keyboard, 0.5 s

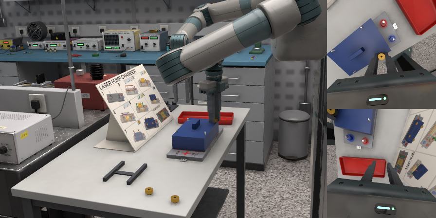R 55 512 1787, 0 100 0, -95 1 31, 42. L 179 543 1591, 0 100 0, 72 0 69, 25. Base. Camera 633, -2 29 96, 100 5 0

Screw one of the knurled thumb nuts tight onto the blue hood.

L> w1 e64 x8
